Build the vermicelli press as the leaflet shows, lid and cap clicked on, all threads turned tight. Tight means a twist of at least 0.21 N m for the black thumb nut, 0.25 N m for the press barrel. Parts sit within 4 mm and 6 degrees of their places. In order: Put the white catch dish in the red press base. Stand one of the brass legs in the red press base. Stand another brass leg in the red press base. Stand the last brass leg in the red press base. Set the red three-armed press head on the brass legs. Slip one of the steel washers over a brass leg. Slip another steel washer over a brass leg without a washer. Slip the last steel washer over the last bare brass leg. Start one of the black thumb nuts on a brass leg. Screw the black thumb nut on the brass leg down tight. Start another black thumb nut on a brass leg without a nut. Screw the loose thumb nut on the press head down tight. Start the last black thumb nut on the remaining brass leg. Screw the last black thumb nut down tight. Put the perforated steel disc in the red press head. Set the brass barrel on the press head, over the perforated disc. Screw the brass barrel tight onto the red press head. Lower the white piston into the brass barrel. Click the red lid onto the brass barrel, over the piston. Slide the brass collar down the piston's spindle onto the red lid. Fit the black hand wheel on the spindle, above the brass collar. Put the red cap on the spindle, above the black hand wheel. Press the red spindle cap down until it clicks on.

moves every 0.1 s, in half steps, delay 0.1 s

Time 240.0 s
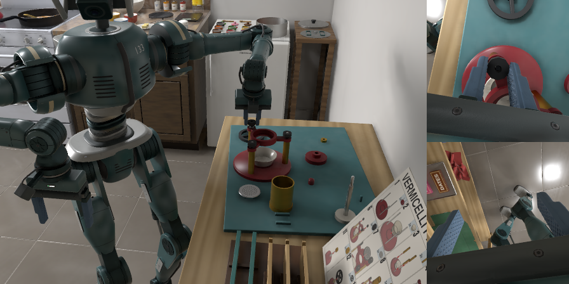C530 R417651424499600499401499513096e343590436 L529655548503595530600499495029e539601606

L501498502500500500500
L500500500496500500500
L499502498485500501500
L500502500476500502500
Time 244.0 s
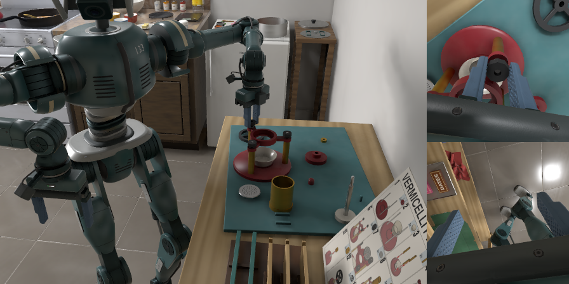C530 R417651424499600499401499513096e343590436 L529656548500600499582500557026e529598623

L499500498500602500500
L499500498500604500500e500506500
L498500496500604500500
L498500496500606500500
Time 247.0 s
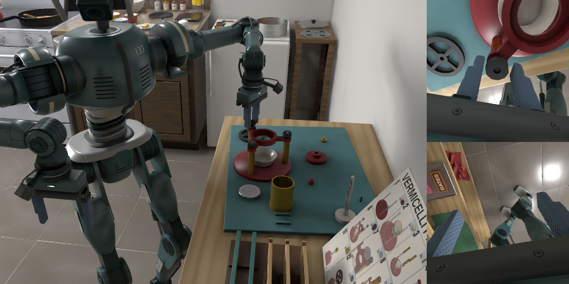C530 R417651424499600499401499513096e343591437 L529656547501600499447499415034e529598623

L500500500500392500500
L500500500500392500500
L500500500498392501500
L500500500498390501500
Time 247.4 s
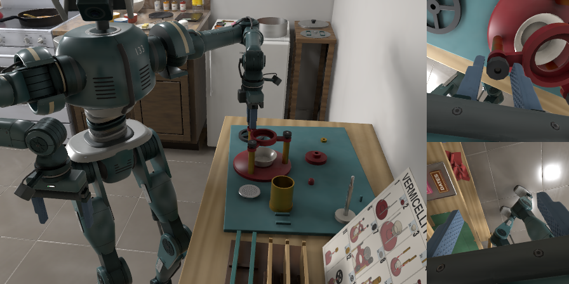C530 R417651424499600499401499513096e343591437 L529656547501600499524499403034e529599623

L500500500500390500500
L500500500500392500500
L500500500500392500500
L500500500500392500500
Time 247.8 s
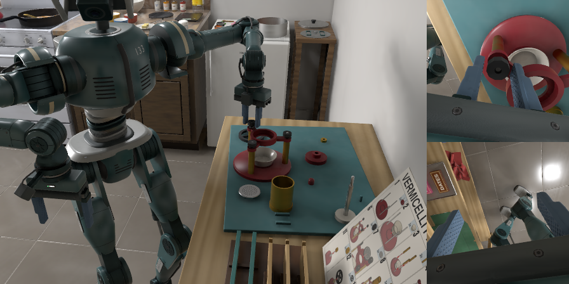C530 R417651424499600499401499513096e343591437 L529656547500600499587499451034e529598623

L500500500500390500500
L500500500500390500500
L500500500500392500500
L500500500500392500500
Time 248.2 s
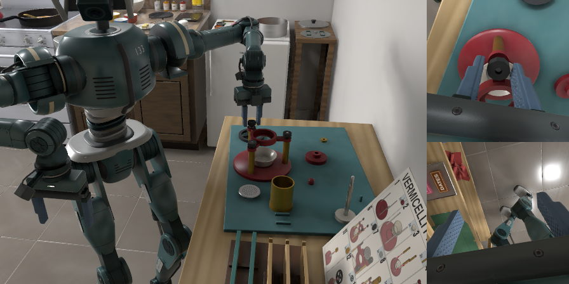C530 R417651424499600499401499513096e343591437 L529656547500600499595500531034e529598623

L500500500500392500500
L500500500500390500500
L500500500500392500500
L500500500500392500500
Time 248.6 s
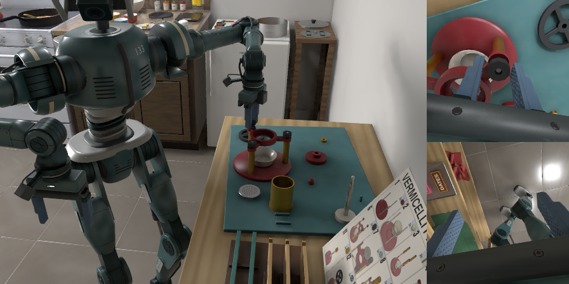C530 R417651424499600499401499513096e343591437 L529656547500600499543501590034e529598623

L500500500500392500500
L500500500500392500500
L500500500500392500500
L500500500500398500481
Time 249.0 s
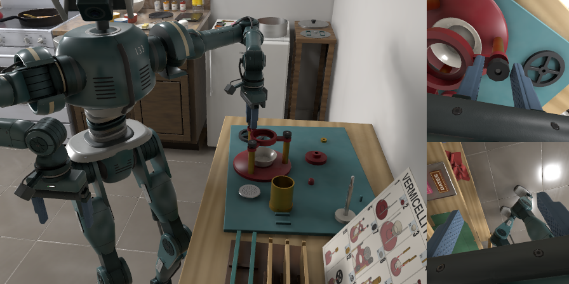C530 R417651424499600499401499513096e343591437 L529656547500600499465501594034e529598623

L500500500500436500500
L500500500500484500500
L500500500500540500500
L500500500500586500500
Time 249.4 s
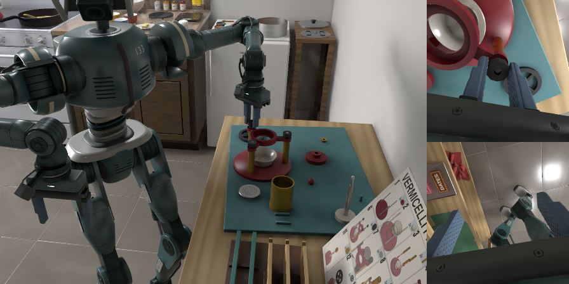C530 R417651424499600499401499513096e343591437 L529656547500600499436501577025e529598623

L500500500500606500500
L500500500500608500500
L500500500500608500500
L500500500500610500500
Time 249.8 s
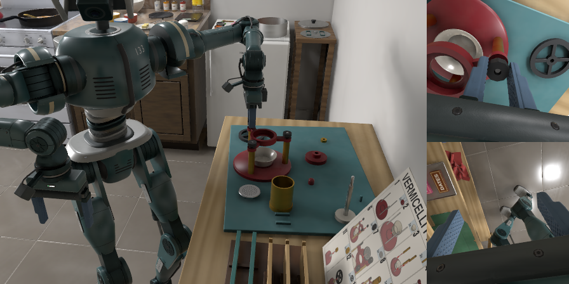C530 R417651424499600499401499513096e343591437 L529656547500600499508501600025e529598623

L500500500500610500500
L500500500500608500500
L499500498500608500500
L499500498500610500500
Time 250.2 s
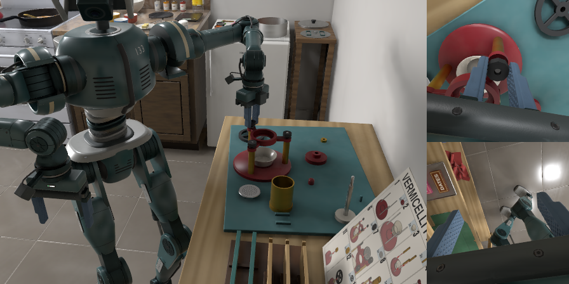C530 R417651424499600499401499513096e343591437 L529656548500600499578501563025e529598624

L499500498500610500500
L499500498500608500500
L499500498500608500500
Re499500498 L499500498498610501500e500508500
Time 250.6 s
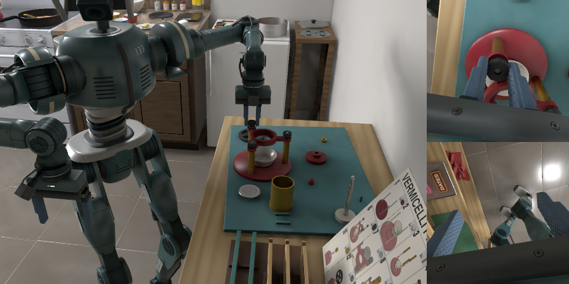C530 R417651424499600499401499513096e343591437 L529656548500600499599500487025e529598623

L499500498498610501500
L498500496500608500500
L496500497500608500500
L497500499498608501500
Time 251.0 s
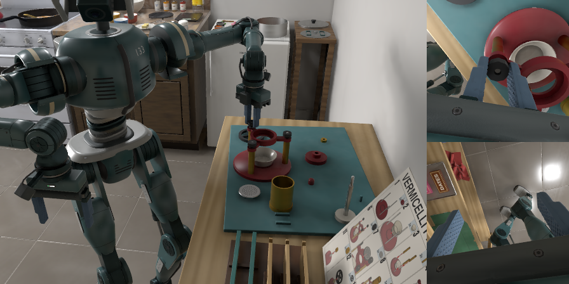C530 R417651424499600499401499513096e343591437 L530656548501600499558499419025e529599623

L497500499500610500500
L497500499500610500500
L497500499500608500500
L497500499501610502500
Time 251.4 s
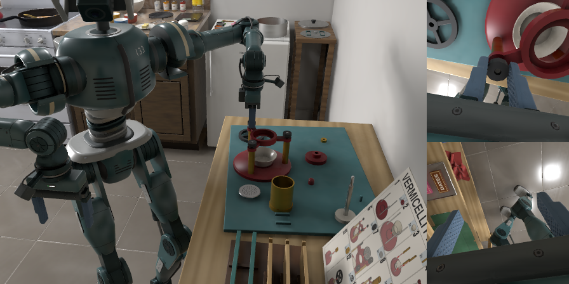C530 R417651424499600499401499513096e343591437 L530656547501600499481499402025e529598623

L497500499501610502500
L497500499500608500500
L498498501500608500500
L498498501500602500510
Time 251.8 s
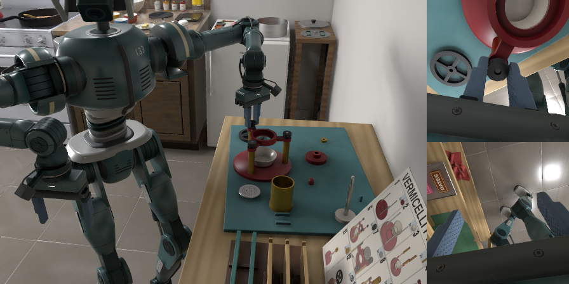C530 R417651424499600499401499513096e343591437 L530656547501600499415500447025e529599623

L498498501500564500500
hold
hold
L500500500500500500500
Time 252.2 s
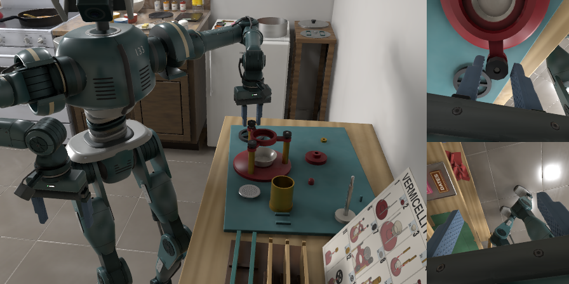C530 R417651424499600499401499513096e343591437 L529656547500600499402500482035e529598624

hold
L500500500
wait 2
L500500500500454500500
L500500500500408500500
L500500500500390500500
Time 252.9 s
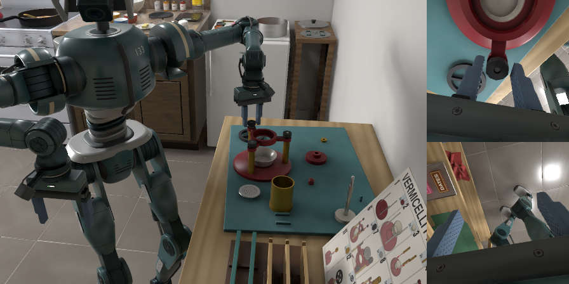C530 R417651424499600499401499513096e343591437 L529656547501600499408500460035e529598624

L500500500501392502500
L500502500501390502500
L500502500500390500500
L500500500500388500500
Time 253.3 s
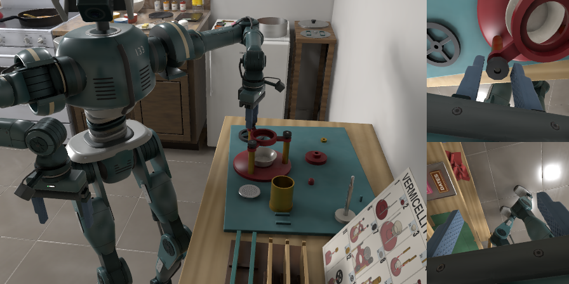C530 R417651424499600499401499513096e343591437 L529656547500600499466499406035e529598623

L500498500500390500500
L500500500500390500500
L500500500500390500500
L500500500500390500500
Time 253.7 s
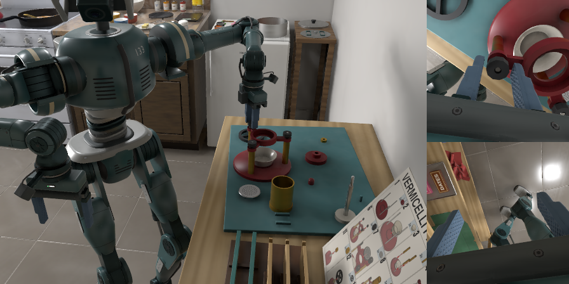C530 R417651424499600499401499513096e343591437 L529656547500600499547499411035e529598623

L500500500500392500500
L500500500500390500500
L500500500500390500500
L500500500500390500500
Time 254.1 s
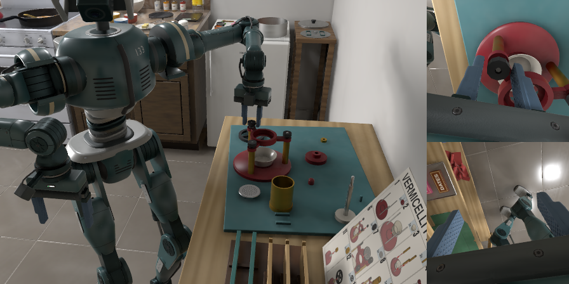C530 R417651424499600499401499513096e343591437 L529656547500600499596500474035e529598623

L500500500500390500500
L500500500500390500500
L500500500500388500500
L500500500500388500500
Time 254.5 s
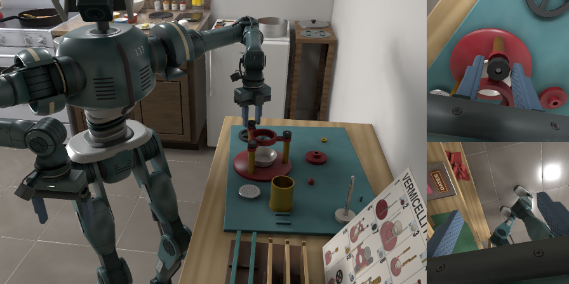C530 R417651424499600499401499513096e343591437 L529656547500600499585501553035e529598623

L500500500500390500500
L500500500500390500500
L500500500500390500500
L500500500500392500500
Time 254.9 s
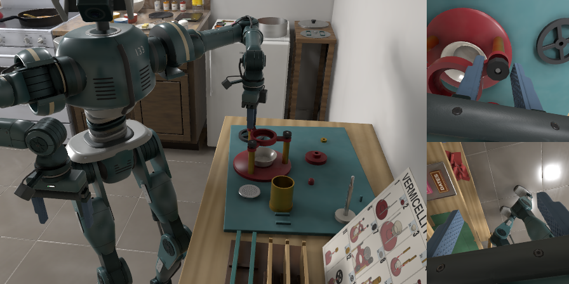C530 R417651424499600499401499513096e343591437 L529656547500600498518501598035e529598624

L500500500500392500500
L500500500501390502500
L500500500501390502500
L500500500500390500500
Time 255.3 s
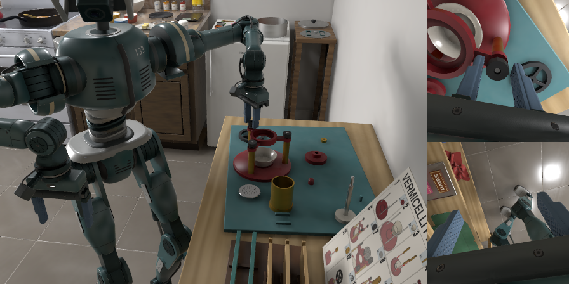C530 R417651424499600499401499513096e343591437 L529656547500600499440501580035e529598624

L500500500500398500480
L500500500500434500500
L500500500500482500500
L500500500500542500500
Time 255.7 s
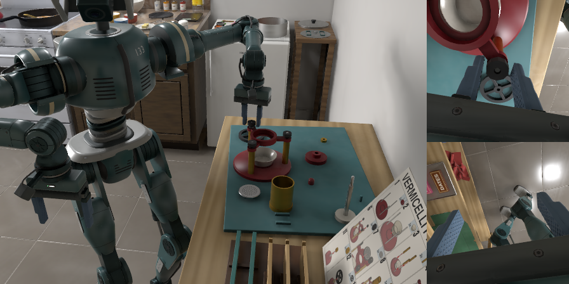C530 R417651424499600499401499513096e343591437 L529656547500600499406501533035e529597624

L500500500500588500500
L500500500500608500500
L500500500500610500500
L500500500500610500500
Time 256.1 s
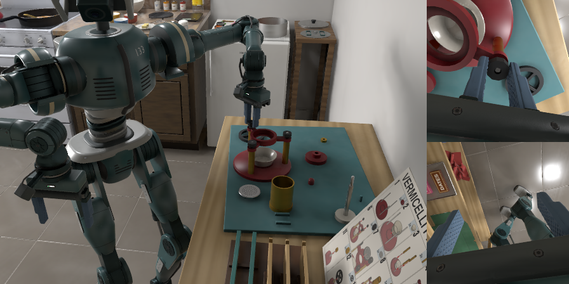C530 R417651424499600499401499513096e343591437 L529656547500600499444501583025e529597624

L500500500500608500500
L500500500500610500500
L500500500500610500500
L500500500499612498500
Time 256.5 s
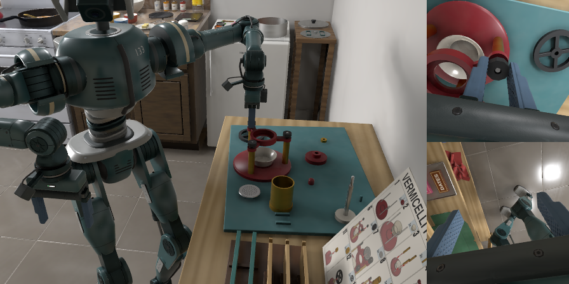C530 R417651424499600499401499513096e343591437 L529656547500600499522501598025e529597623

L499500498499610498500
L499500498500610500500
L499500498500612500500e502508499
L499500498500610500500
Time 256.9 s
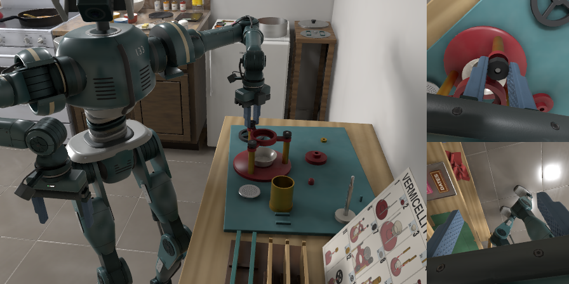C530 R417651424499600499401499513096e343591437 L529656547500600499587500550025e529597623

L499500498500610500500
L498500501500610500500
L498500501500610500500
L500500500500610500500
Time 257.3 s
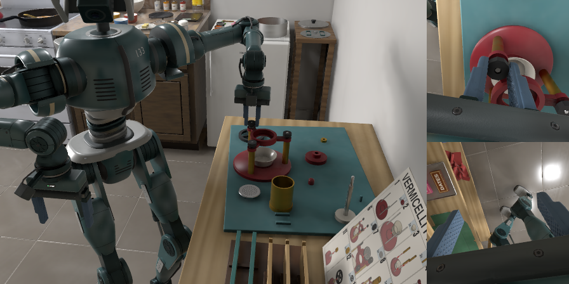C530 R417651424499600499401499513096e343591437 L529656547500600499595499470025e529598623

L499500498500610500500
L499500498500610500500
L500500500500610500500
L500500500500610500500
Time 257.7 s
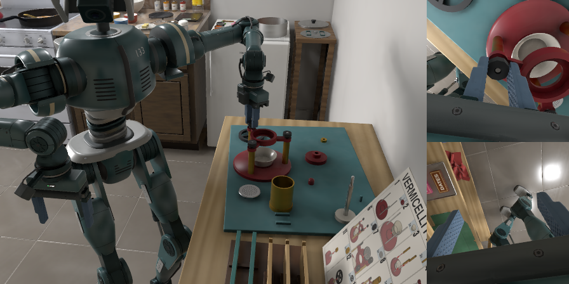C530 R417651424499600499401499513096e343591437 L529656547500600499542499409025e529598623

L500498500500608500500
L500498500500610500500
L499498498500610500500
L499498498500610500500
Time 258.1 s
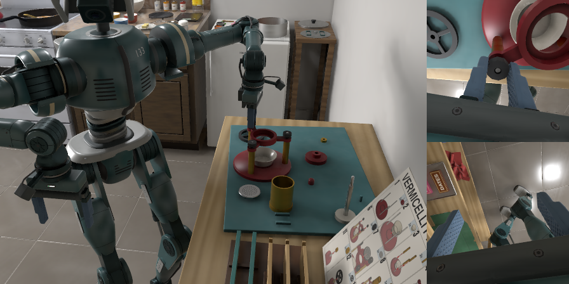C530 R417651424499600499401499513096e343591437 L529656547500600499463499407025e529598624

L499498498500610500500
L499498498500610500500
L499498498500604500510
L499498498500566500500
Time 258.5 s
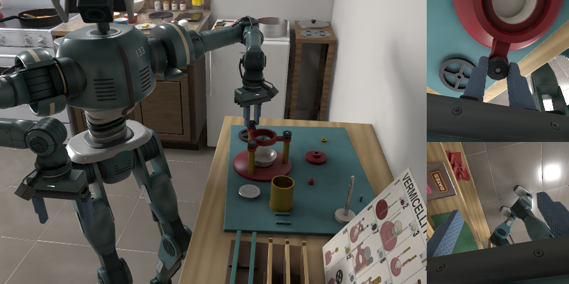C530 R417651424499600499401499513096e343591437 L529656547500600499407500463025e529598623

hold
hold
hold
hold
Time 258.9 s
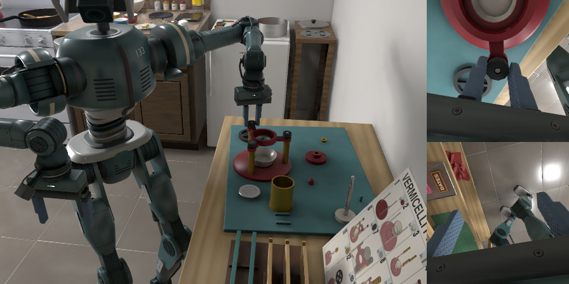C530 R417651424499600499401499513096e343591437 L529656547500600499402500483032e529598623

L501500502500500500500
hold
hold
hold
L500500500500454500500
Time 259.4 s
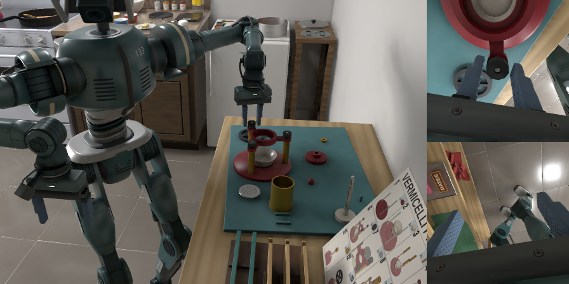C530 R417651424499600499401499513096e343591437 L529656547500600499402500483035e529598623

L500500500500408500500
L500500500500390500500
L500500500500390500500
L500500500500392500500
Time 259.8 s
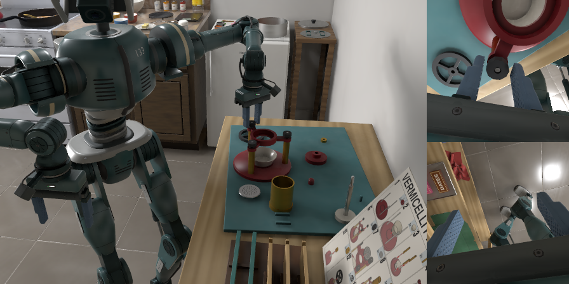C530 R417651424499600499401499513096e343591437 L529656547500600499425499434035e529598623

L500500500500390500500
L500500500500390500500
L500500500500390500500
L500500500500390500500
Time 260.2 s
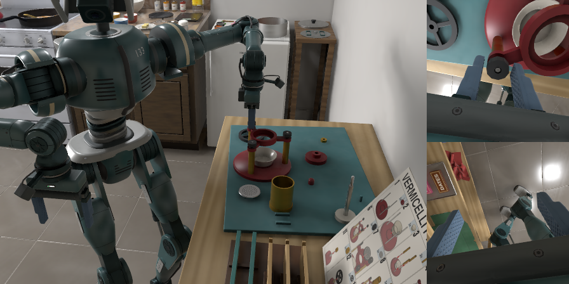C530 R417651424499600499401499513096e343591437 L529656547500600499497499400035e529598623

L500500500500390500500
L499500498500390500500
L499500498500390500500
L500500500500388500500
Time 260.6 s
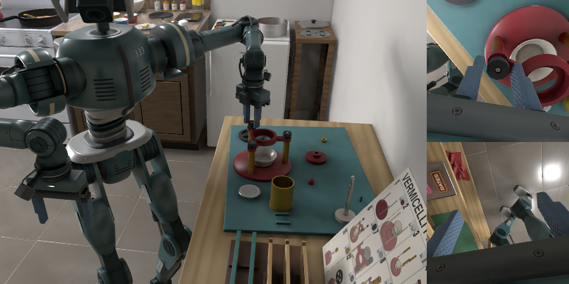C530 R417651424499600499401499513096e343591437 L529656547500600499571499430035e529598623

L501500502500390500500
L500500500500390500500
L500500500500390500500
L500500500500388500500
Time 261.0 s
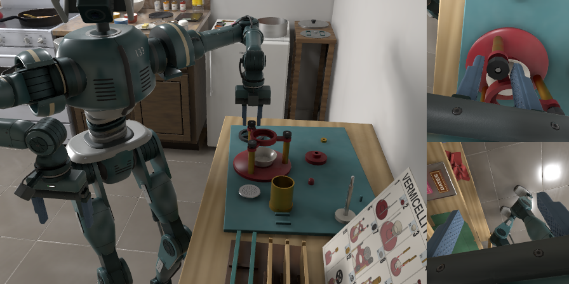C530 R417651424499600499401499513096e343591437 L529656547500600499600500505035e529598623

L500500500500388500500
L500500500500392500500
L500500500500390500500
L500500500500390500500
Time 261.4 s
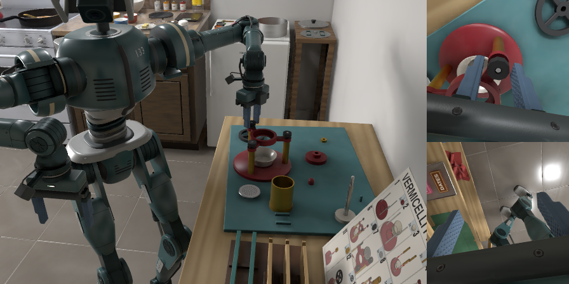C530 R417651424499600499401499513096e343591437 L529656547500600499564501577035e529597623

L500500500500390500500
L500500500500390500500
L498500501500390500500
L500500500500390500500
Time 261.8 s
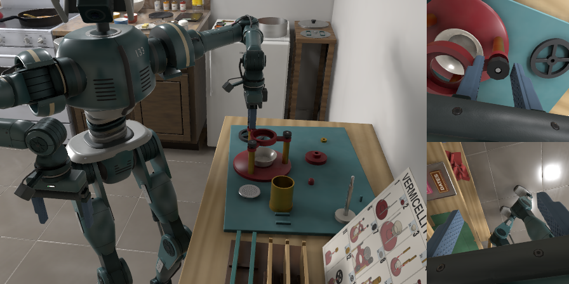C530 R417651424499600499401499513096e343591437 L529656547500600499487501599035e529597623

L500500500500390500500
L500500500500390500500
L500500500500398500481
L500500500501436502500
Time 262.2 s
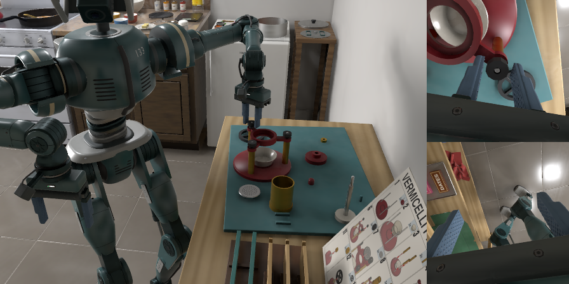C530 R417651424499600499401499513096e343591437 L529656547500600498418501557035e529597624

L500500500501482502500
L498500501500542500500
L500500500500588500500
L500500500500606500500
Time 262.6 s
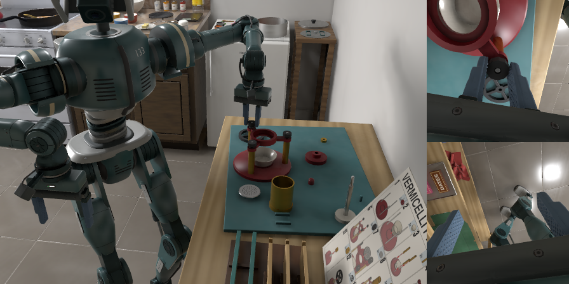C530 R417651424499600499401499513096e343591437 L529656547500600499410501544026e529597623

L500500500500610500500
L500500500500610500500
L500500500500612500500
L500500500500610500500
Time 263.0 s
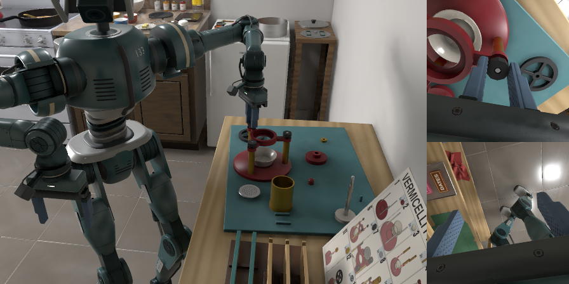C530 R417651424499600499401499513096e343591437 L529656547500600499470501595026e529597623

L500500500500610500500
L500500500500610500500
L500500500500610500500
L499500498500610500500
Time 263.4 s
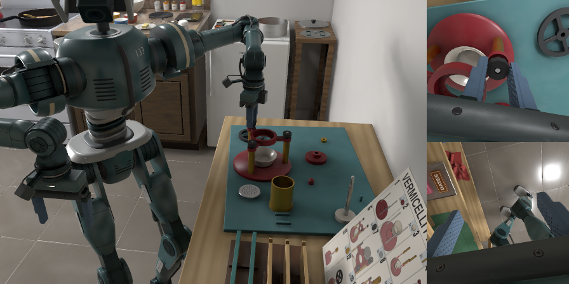C530 R417651424499600499401499513096e343591437 L529656547500600499550501586026e529597623

L499500498500612500500
L499500498500610500500
L499500498500610500500e501506502
L499500498500610500500
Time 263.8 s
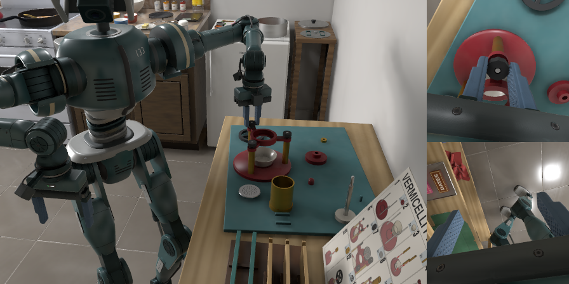C530 R417651424499600499401499513096e343591437 L529656548500600499598500522026e529597623

L499500498500610500500
L499500498500612500500
L499500498498610501500
L497498499498610501500
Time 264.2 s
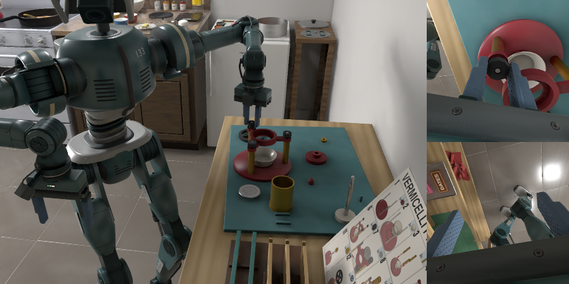C530 R417651424499600499401499513096e343592437 L529656548500600499582499443026e529598623

L497498499500610500500
L497498499500610500500
L497498499500610500500
L497498499500612500500
